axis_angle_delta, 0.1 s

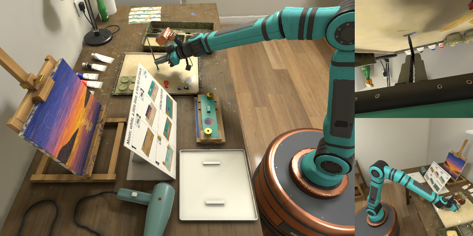R 741 -567 57, 83 -31 -47, 35 94 -1, 6. Base. Camera 811 361 763, -10 -62 -78, -98 21 -4

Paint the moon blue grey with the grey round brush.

position: 0.2 0.5 -0.1; rotation: 0.89 -0.05 0.46 0.3; gripper: 0.0
base: 0.0 0.0 0.0
